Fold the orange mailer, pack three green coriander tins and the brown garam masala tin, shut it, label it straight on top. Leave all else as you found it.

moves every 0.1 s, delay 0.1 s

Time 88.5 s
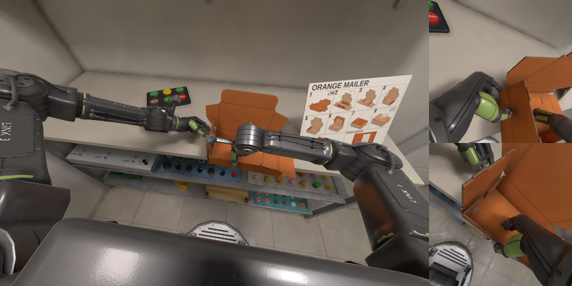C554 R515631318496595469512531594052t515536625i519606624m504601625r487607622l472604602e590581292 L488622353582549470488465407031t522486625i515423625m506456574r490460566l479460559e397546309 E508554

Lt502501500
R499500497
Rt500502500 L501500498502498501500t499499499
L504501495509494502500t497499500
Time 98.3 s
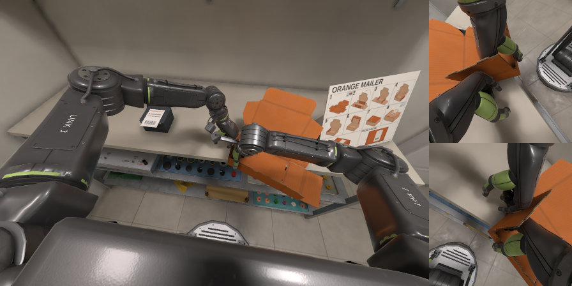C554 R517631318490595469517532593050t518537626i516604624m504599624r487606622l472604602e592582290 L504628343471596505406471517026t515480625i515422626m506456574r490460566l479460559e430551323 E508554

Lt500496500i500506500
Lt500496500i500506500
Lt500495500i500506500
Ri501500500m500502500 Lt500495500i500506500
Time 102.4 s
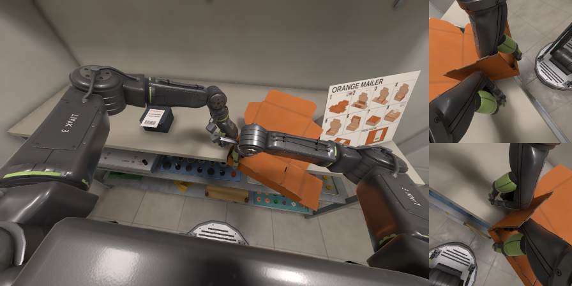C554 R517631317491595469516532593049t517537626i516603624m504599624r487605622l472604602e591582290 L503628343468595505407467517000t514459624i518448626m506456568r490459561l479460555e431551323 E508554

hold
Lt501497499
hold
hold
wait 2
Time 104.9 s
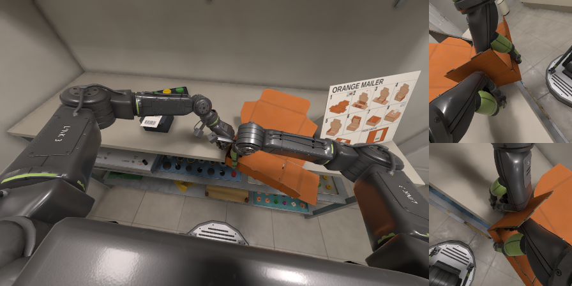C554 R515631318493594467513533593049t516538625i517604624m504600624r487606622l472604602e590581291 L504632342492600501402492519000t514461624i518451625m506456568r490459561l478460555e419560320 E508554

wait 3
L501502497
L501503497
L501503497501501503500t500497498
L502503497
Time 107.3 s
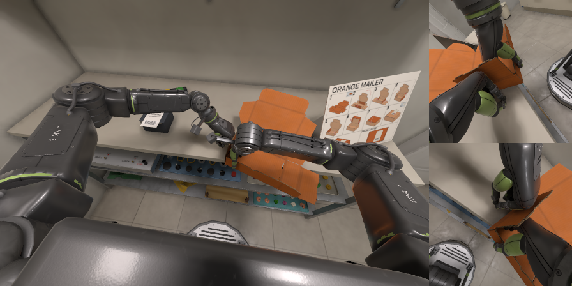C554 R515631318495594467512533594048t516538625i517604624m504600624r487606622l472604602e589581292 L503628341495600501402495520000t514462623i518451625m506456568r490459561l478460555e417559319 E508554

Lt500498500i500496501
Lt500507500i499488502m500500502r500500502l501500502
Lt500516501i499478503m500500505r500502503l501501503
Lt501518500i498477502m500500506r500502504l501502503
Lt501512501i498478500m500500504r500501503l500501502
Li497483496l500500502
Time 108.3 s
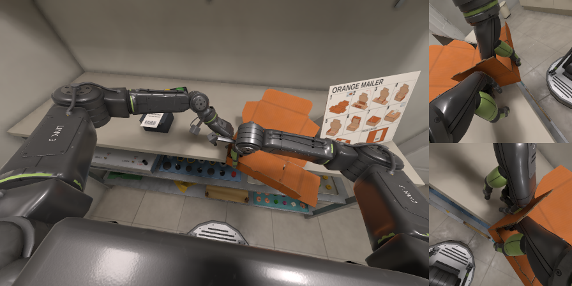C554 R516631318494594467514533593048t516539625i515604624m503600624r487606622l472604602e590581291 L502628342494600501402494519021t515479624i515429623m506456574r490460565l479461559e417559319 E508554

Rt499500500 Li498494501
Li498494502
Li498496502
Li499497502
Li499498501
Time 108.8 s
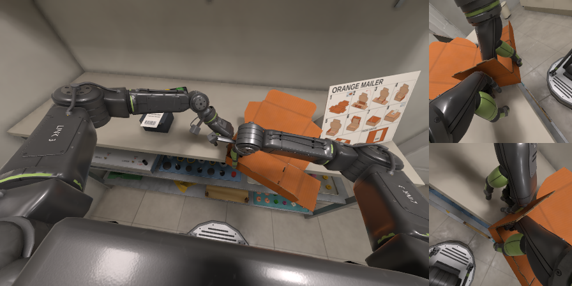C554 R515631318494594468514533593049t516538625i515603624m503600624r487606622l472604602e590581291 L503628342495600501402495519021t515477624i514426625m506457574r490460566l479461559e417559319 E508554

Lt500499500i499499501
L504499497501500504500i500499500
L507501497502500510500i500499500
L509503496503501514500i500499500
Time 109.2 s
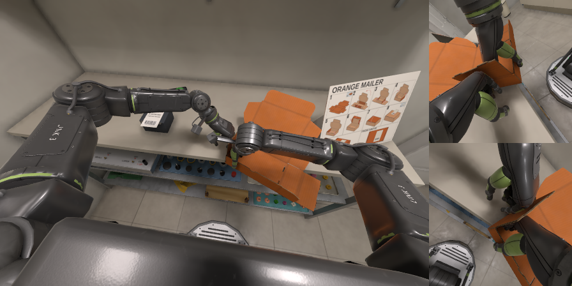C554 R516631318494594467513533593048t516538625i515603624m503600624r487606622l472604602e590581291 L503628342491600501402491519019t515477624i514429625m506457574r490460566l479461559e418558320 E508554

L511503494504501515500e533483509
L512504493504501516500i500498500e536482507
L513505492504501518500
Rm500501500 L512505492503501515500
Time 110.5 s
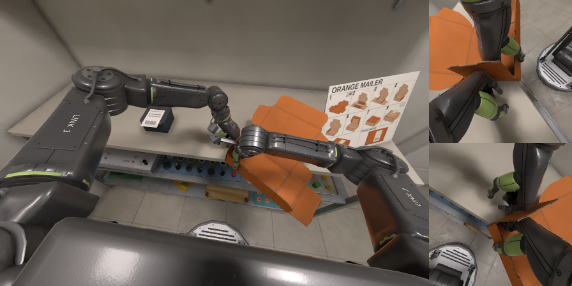C554 R517632317491595469516532593049t517537626i517603624m504599624r487605622l472604602e592582290 L505628343470595505406469517014t515473624i515431626m506456574r490460566l479461559e432551323 E508554

Li500505500
Lt500497500i500505500
Lt500497500i500505500
Lt500496500i500506500
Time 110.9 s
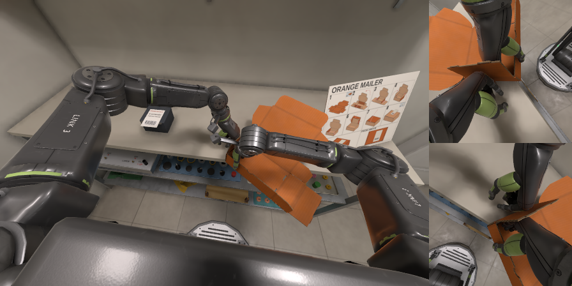C554 R517632317491595469516532593049t517537626i517603624m504599624r487605622l472604602e592582290 L505628343470595505406469517007t515469624i516436626m506456574r490460566l479461559e432551323 E508554

Lt500496500i500506500
Lt500496500i500507499
Rr500501500 Lt500496500i501507499
Lt500496500i501507499
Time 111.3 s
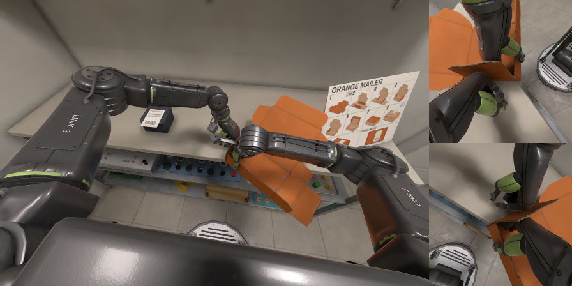C554 R517632317491595469516532593049t517537626i517603624m504599624r487605622l472604602e592582290 L505628343470595505406469517000t515464624i516441626m506456574r490460566l479461559e432551323 E508554

Lt500496500
Lt500496500i500505500
Lt500496500
Lt500497499i500505499
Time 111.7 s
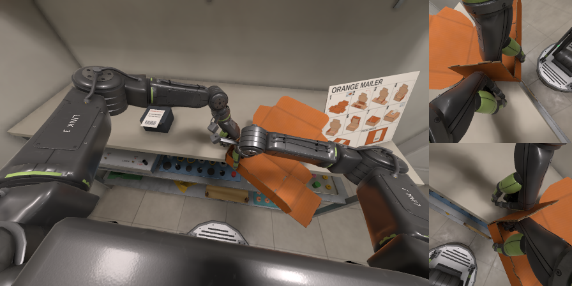C554 R517632317491595469516532593050t517537626i517603624m504599624r486604622l472604602e592582290 L505628343470595505406469517000t515460624i516446626m506456574r490460566l479461559e432551323 E508554

Lt501485495i503516494m500500498r500500498l500499498
Lt502475488i505527487m500500497r500500497l501500497
Lt501483494i503518493m500500497l501499497
Lt501494498i500508497m500500497r500500497l501499497
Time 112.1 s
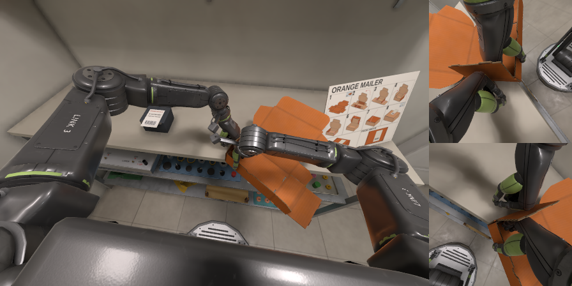C554 R517632317491595469516532593050t518537626i517603624m504599624r486604622l472604602e592582290 L505628343470595505406469517000t514457624i518448626m506456572r490460564l479461557e432551323 E508554

L507506489t501499499i500504498m500500497r500500497l500500498
L506506489502503508500t501498499i501503499m500500497l500500498
Lt500498499i500499500r499499499l499500500
L505506488502503508500t501496499m500500501r499499502l500500502
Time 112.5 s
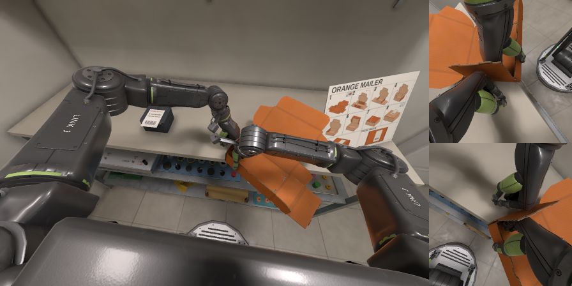C554 R517632317491595469516532594050t518536626i517603624m504599624r486604622l472604602e592582290 L505628343470595504406470517000t514461624i517450625m506456569r490460561l479460555e431551323 E508554

L504507488i500499500m500500503
L504507488502504507500i501500500r500500503l501501502
L503507488m500500502
L502507488l500500501
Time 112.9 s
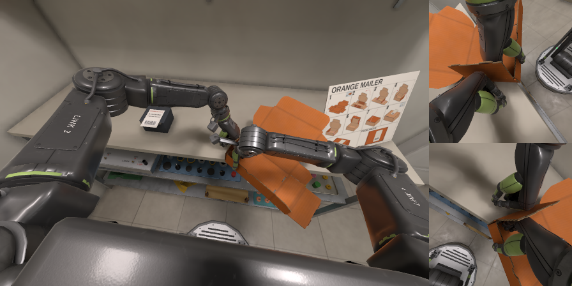C554 R516632317491595469515532594050t518536626i517603624m504599624r486604622l472604602e591582290 L505628343470595502406470518000t514460624i518449625m506456571r490459563l479461557e431552323 E508554

Lm500500501
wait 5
Lm500500499
hold
hold
Ll501500499
Lr500500499
hold
Lt500496498
hold
Li500501499
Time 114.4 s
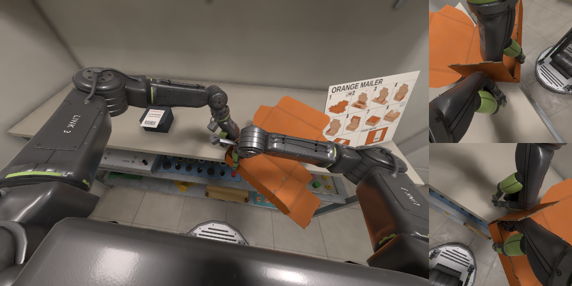C554 R516632317491595470515531594050t518536626i517604624m504599624r486604622l472604602e591582290 L505628342469595502406470517000t514460624i518449626m506456571r490460563l479461557e431552323 E508554

Lt500495498i500502499m500500499r500500499l500500499
Lm500500498
Lm500500498r500499498l500500499
Lt501495499
hold
Lt500496499i500500499
Lt500497499i500499500
Lm500500501r500500501
Ll500500501
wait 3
L501506488502505500500
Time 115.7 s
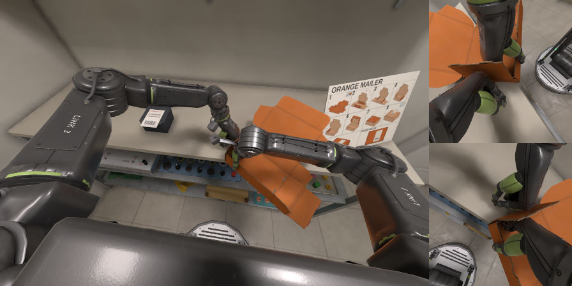C554 R516632317491595470515531594050t518536626i517604624m504599624r486604622l472604602e591582290 L505628342469595502406470517000t514461624i518450625m506456570r490459562l478460557e431552323 E508554

L500505489501505492500
L499503490501504489500
L498501492501504489500
L500501494502503493500
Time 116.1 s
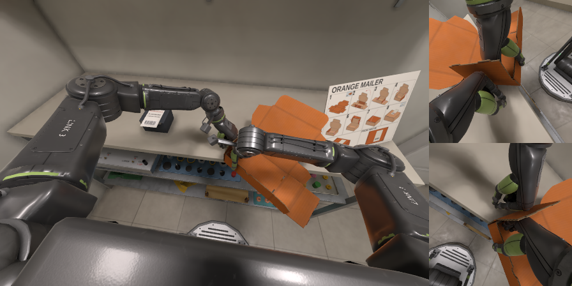C554 R515632317493595470514531594050t518536626i517604624m504600624r486605622l472604602e590582291 L504629341482598499403483519000t514461624i518450625m506456570r490459562l478460557e424556321 E508554

L501503495503503497500
L502505495
Rt499503499 L501507495502502501500
L501508495
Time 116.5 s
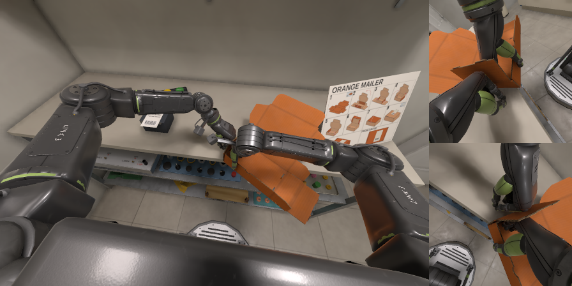C554 R515631317494595469512532594050t517537626i517604624m504600624r487605622l472604602e590582291 L504630341491600499402492520000t514461624i518450625m506456570r490459562l478460557e420560320 E508554

L501509495
L501509495502501502500
L501509495t500497498e506499502
hold
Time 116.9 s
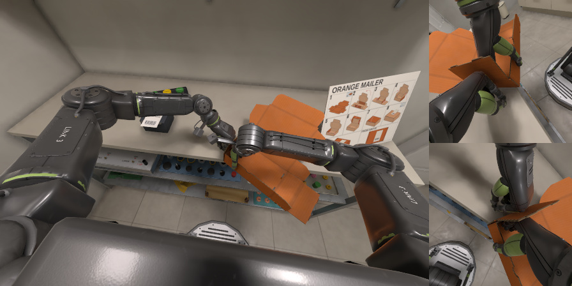C554 R515631317493595468512533594050t517537626i517604624m504600624r487605622l472604602e590582291 L504632341493600499402493520000t514461624i518450625m506456570r490459562l478460557e420562320 E508554

L502504495502502503500t500496498
Li501500500l501500499
Lm500500499r500500499
hold
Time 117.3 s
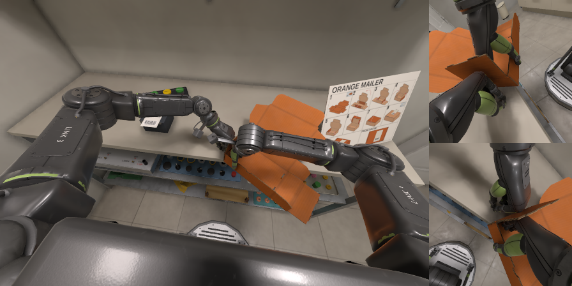C554 R515631317493595468513533594050t517537626i517604624m504600624r487605622l472604602e590582291 L504633341493600499402494521000t514461623i519450625m506456570r490459562l479460556e420561320 E508554

Lr500500499l500499499
Lm500500499r500500499
L502503496
hold
L502504495
L502505495502501504500
L502505495
L503505495
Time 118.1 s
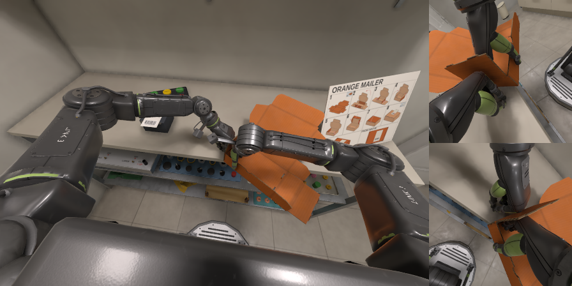C554 R515631317493595468513533594050t517537626i517604624m504600624r487605622l472604602e590582291 L504634341493600499402493521000t514461623i519450625m506456568r490459561l479460555e420562320 E508554

L503505495
hold
L503504495
hold
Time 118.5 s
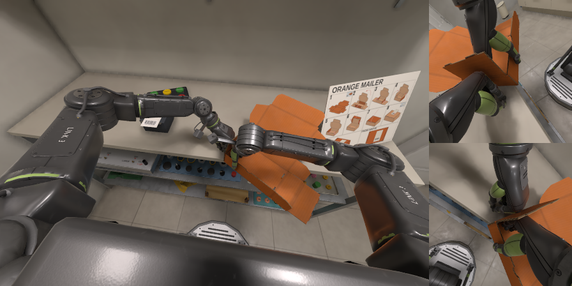C554 R515631317493595468513533594050t516537626i517604624m504600624r487605622l472604602e590582291 L504634341493600499402493520000t514461623i519450625m506456568r490459561l479460555e420562320 E508554

L503502495502501504500t501495499
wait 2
L503498495502501502500
L502493495502501501500i499500499
L502489495501501500500
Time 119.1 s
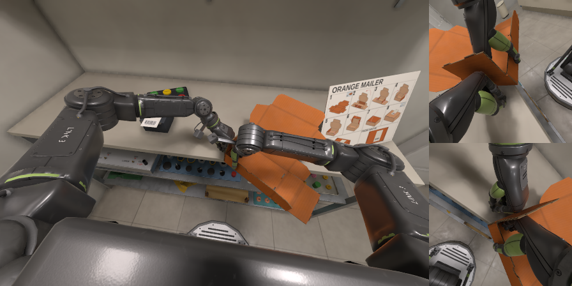C554 R515631317493594468513533594050t516537625i517604624m504600624r487605622l472604602e590582291 L504634341493600499402493520000t514460623i519450625m506456568r490459561l479460555e420562320 E508554

L502487496501501499500t500496499
L502487496501501499500
L502487497501501499500
Lt501496498i501499500
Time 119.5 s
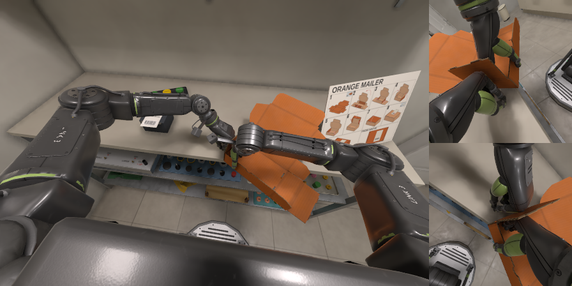C554 R515631318494595468512532594050t516537625i517604624m504600624r487605622l472604602e590581291 L504630340495600498402496521000t514461624i518450625m506456568r490459561l479460555e418561319 E508554

L501496498
hold
Li500499500
Lt500497499
Lt500502500i499494501m500500501r500500501l500501501
Lt500513500i498483502m500500504r500500502l500500502
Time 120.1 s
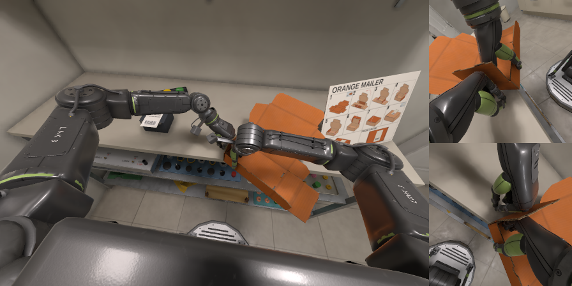C554 R515631318494594468512533594050t516538625i517604624m504600624r487605622l472604602e590581291 L504629340496600498402496521000t514461623i519450625m506456568r490459561l479460555e418560319 E508554

Lt500519500i498475502m500500506r500499503l500500502
Li498476500r500500503l500500502
Lt500509500i498482497l500500502
Rt499503499 L503498498501501500500i498487496
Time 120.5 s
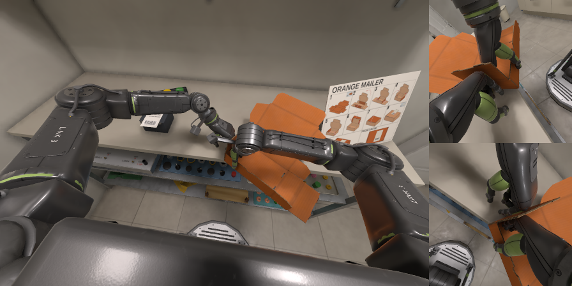C554 R516631318494594468513533594048t516538625i515603624m504600624r487605622l472604602e590581291 L504629340496600499402496521018t514478623i517433627m506456574r490458564l478460558e417560319 E508554

Rt499505499i501501500 L504498497t501499501i498488497r500501501
Rt499506498 Li498488498r500501501l501501501
Ri502501500 Li498489500
Lr500500501
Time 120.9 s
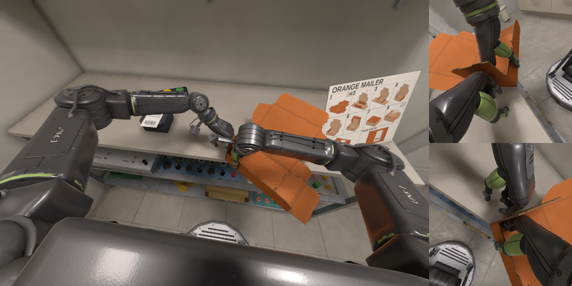C554 R516631318494594468514533593045t515541624i514603624m503600624r487605622l472604602e590581291 L503629341496600499402497521020t514479624i515430623m506456574r490460565l478460559e417561319 E508554

Rt500503499 Lt500499500i498490501
Ri502500500 Li499491501
Li499492501
Rt499502499 Li499493501
Li500494501
L505498496501501502500t500499500
L507499495502501507500i500495501
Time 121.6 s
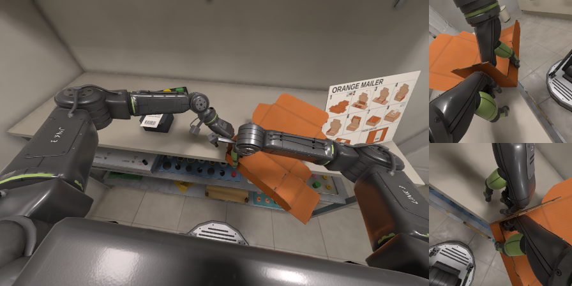C554 R516631317494594468514533593045t515541624i514603624m503600624r487605622l472604602e590581291 L504629340496600499402497521021t515478624i514427625m506456574r490460566l479461559e417561319 E508554

L510501494503501512500i500496500e527483509
L512503493503501516500
L513505492503501517500i500494500
L514505491504501518500i500494500
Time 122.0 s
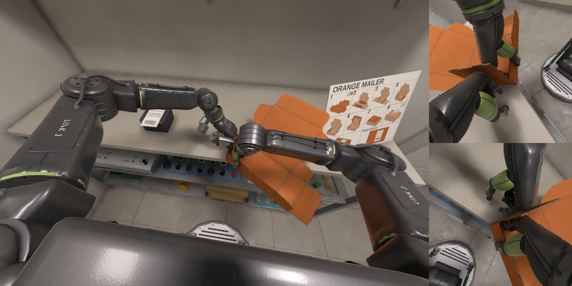C554 R517631317493594468515533593044t515542624i514602624m503599624r487605622l472604602e591581291 L505628341482598501404482520019t515477624i514429625m506456574r490460566l479461559e424555321 E508554

L515506490505502517500i501495500
L513505488504502513500
hold
Li500499500
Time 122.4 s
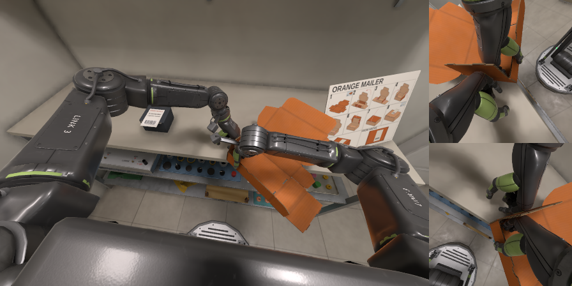C554 R517631317491595469516532593045t516541624i515602624m503599624r486604622l472604602e592582290 L505628342470595503406470518020t515477624i515427625m506456574r490460566l479461559e431552323 E508554

Li501500500
Lt500496500i500503500
L511504487503504508500i500504500
Lt500496500
Lt500496500i500504500
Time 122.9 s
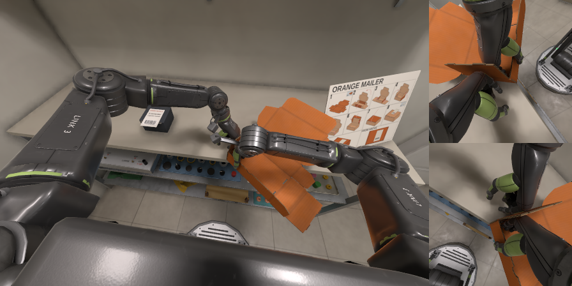C554 R517631317491595470517532593045t516541624i515602624m503599624r486604622l472604602e592582290 L506628342471596503406471518017t515474624i515429625m506456574r490460566l479461559e432552323 E508554

L510504488i500504500
Lt500497500i500504500
Rr500501500 Lt500497500i500505500
Lt500497500i500505500
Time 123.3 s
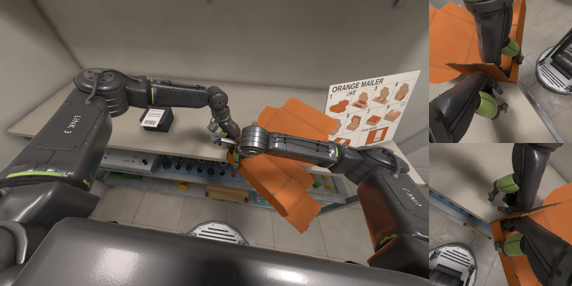C554 R517631317491595470517531593045t516541624i515602624m503599624r486604622l472604602e592582290 L506628342471596502406471518011t515470624i516432626m506456574r490460566l479461559e432552323 E508554

Lt500497500i500505500
Lt500497500i500506500
Lt500497500i500506500
Lt500497500i500506500
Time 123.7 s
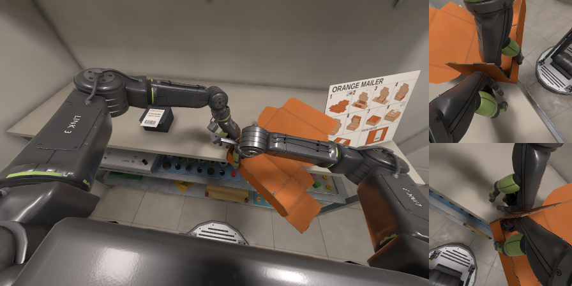C554 R517631317491595470517531594045t516541624i515602624m503599624r486603622l472604602e592582290 L506628342471596502406471519005t515467624i516437626m506456574r490460566l479461559e432552323 E508554

Lt500496500i500506499
Lt500496500i501507499
Lt500496500i501507499
Lt500496500
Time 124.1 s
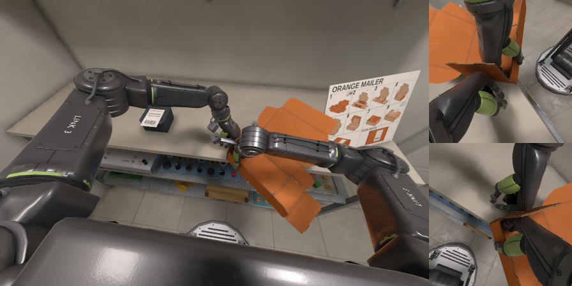C554 R517631317491595470517531594045t516541624i515602624m503599624r486603622l472604602e592582290 L506628342471596502406471519000t515463624i516443626m506456574r490460566l479461559e432552323 E508554

Lt500496500i500505500
Lt500496500
Lt500492497i501509497m500500499r500500499l500500499
Lt502480492i504521491m500500497r500500497l500500498
